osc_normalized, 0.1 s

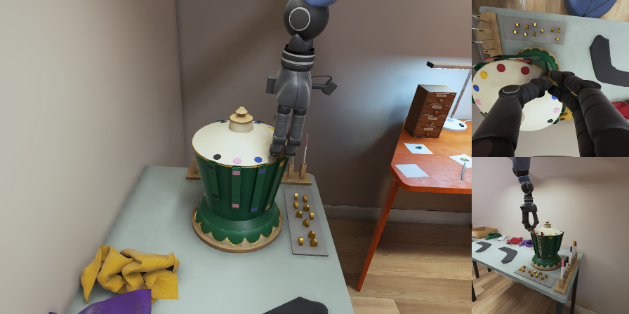R 650 67 286, 7 0 -100, -60 80 -4, 0, tips 0 -7 175, 15 7 178, -15 5 177. Base. Camera 371 604 619, 51 -69 -52, -79 -61 3

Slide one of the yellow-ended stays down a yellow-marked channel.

[0.000, 0.000, -0.003, 0.000, 0.000, 0.000, 1.00, 0.000, 0.000, 0.000, 0.000, 0.000, 0.000, 0.000, 0.000, 0.000, 0.000, 0.000, 0.000]
